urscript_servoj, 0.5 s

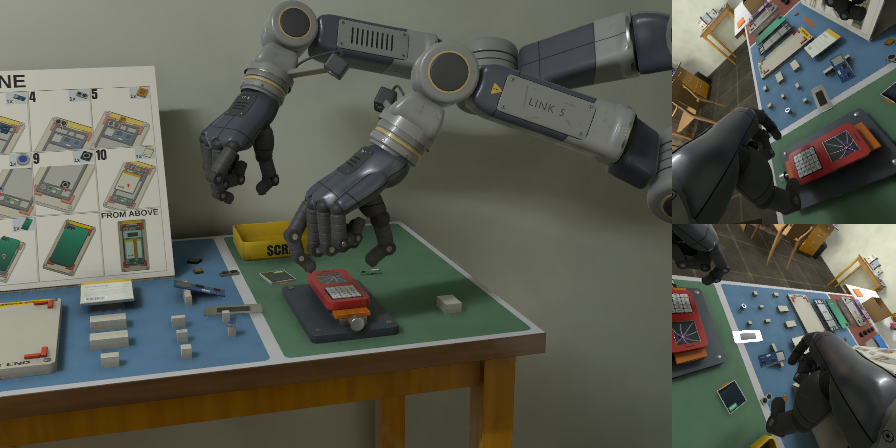R joints 32 79 -58 42 82 -73 -41, 685 -260 105, 0 0 -100, 73 69 0, 30, tips 16 16 108, 16 79 108, 6 43 74, -10 40 66, -22 39 60. L joints -59 64 49 65 -58 -75 20, 595 -69 70, 0 0 -100, -99 -14 0, 38, tips 15 -11 114, 15 -83 114, 6 -44 75, -10 -40 66, -22 -39 60. Torso joints 489. Camera 764 865 375, -17 -95 -26, -98 18 -1
servoj([0.5607, 1.3812, -1.0161, 0.7353, 1.4313, -1.2754, -0.7145]) # right
rq_move(175) # right
set_thumb([0.016, 0.016, 0.108]) # right
set_index([0.016, 0.079, 0.108]) # right
set_middle([0.006, 0.043, 0.074]) # right
set_ring([-0.010, 0.040, 0.066]) # right
set_little([-0.022, 0.039, 0.060]) # right
servoj([-1.0274, 1.1105, 0.8598, 1.1300, -1.0199, -1.3036, 0.3487]) # left
rq_move(155) # left
set_thumb([0.015, -0.011, 0.114]) # left
set_index([0.015, -0.083, 0.114]) # left
set_middle([0.006, -0.044, 0.075]) # left
set_ring([-0.010, -0.040, 0.066]) # left
set_little([-0.022, -0.039, 0.060]) # left
set_torso([0.489])

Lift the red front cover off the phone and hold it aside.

servoj([0.5584, 1.3816, -1.0169, 0.7338, 1.4306, -1.2748, -0.7141]) # right
set_index([0.015, 0.079, 0.108]) # right
set_middle([0.006, 0.044, 0.074]) # right
set_little([-0.021, 0.039, 0.060]) # right
servoj([-1.0264, 1.1099, 0.8607, 1.1308, -1.0186, -1.3029, 0.3474]) # left
rq_move(156) # left
set_thumb([0.016, -0.011, 0.114]) # left
